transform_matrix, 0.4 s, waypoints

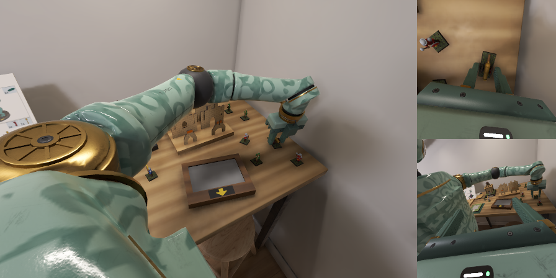R 352 -135 1144, -18 98 -7, 98 17 -12, 110. L 612 322 870, 7 14 -99, 92 -40 1, 35. Base. Head 55 43. Camera 134 67 1330, 42 59 -68, 81 -58 0
right matrix: 0.101 0.978 -0.180 0.352 0.089 0.171 0.981 -0.135 0.991 -0.115 -0.070 1.144; gripper: 0.110
left matrix: 0.395 0.916 0.070 0.612 0.905 -0.402 0.143 0.322 0.159 0.006 -0.987 0.870; gripper: 0.035
base: 0.000 0.000 0.000
head: 0.951 0.753

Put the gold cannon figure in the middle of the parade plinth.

right matrix: 0.100 0.978 -0.180 0.352 0.088 0.172 0.981 -0.135 0.991 -0.114 -0.069 1.144
left matrix: 0.395 0.916 0.070 0.612 0.905 -0.401 0.143 0.322 0.159 0.006 -0.987 0.870; gripper: 0.017
